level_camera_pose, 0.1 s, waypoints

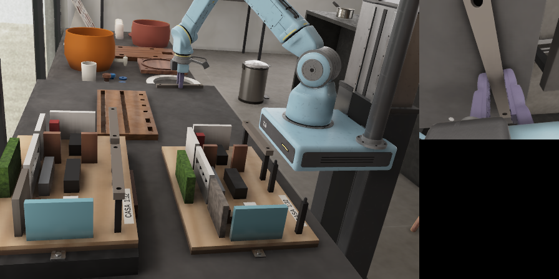R -61 491 1651, 0 100 0, -31 0 95, 18. Base. Camera 508, 4 40 92, 99 -11 0
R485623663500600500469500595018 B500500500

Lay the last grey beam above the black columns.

R490610648500600500459500591012
